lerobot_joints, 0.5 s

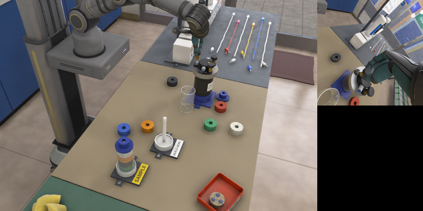R joints 5 50 -16 48 47 96 -112, 564 -9 236, 3 0 -100, -7 100 0, 17, tips 12 23 104, 18 52 105, 4 53 106. Torso joints 520. Base. Camera 783 -994 830, -27 70 -66, 93 37 1
{"j1.pos": 5.2, "j2.pos": 49.5, "j3.pos": -16.0, "j4.pos": 48.2, "j5.pos": 47.0, "j6.pos": 96.1, "j7.pos": -112.0, "grip.pos": 21, "thumb_x.pos": 12.5, "thumb_y.pos": 22.8, "thumb_z.pos": 104.4, "index_x.pos": 18.0, "index_y.pos": 51.7, "index_z.pos": 105.4, "middle_x.pos": 3.6, "middle_y.pos": 52.9, "middle_z.pos": 105.6, "t1.pos": 520.0, "forward.pos": 0.0, "left.pos": 0.0, "turn_left.pos": 0.0}

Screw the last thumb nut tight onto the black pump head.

{"j1.pos": 3.5, "j2.pos": 51.0, "j3.pos": -15.0, "j4.pos": 49.0, "j5.pos": 46.2, "j6.pos": 95.4, "j7.pos": -112.1, "grip.pos": 2, "thumb_x.pos": 12.6, "thumb_y.pos": 33.8, "thumb_z.pos": 101.4, "index_x.pos": 17.9, "index_y.pos": 45.7, "index_z.pos": 103.4, "middle_x.pos": 3.6, "middle_y.pos": 48.9, "middle_z.pos": 103.6, "t1.pos": 520.0, "forward.pos": -0.1, "left.pos": 0.1, "turn_left.pos": 0.0}
